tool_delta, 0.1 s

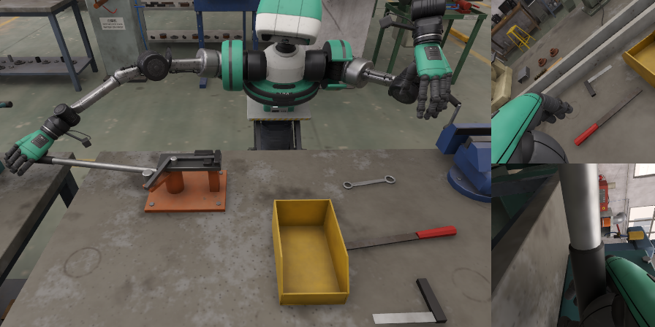R -721 657 770, -71 69 -13, -2 -21 -98, 21, tips 15 29 124, 21 65 125, 4 65 125, -12 65 122, -27 68 109. L 423 381 709, 0 100 -1, -2 1 100, 96, tips 15 12 123, 21 -106 124, 4 -106 125, -13 -107 122, -28 -104 102. Camera 707, 0 64 77, 100 0 0

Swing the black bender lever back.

R506511499506500500485t499507500i500499500m500500500r500500500l500499500 L500500500500500500500
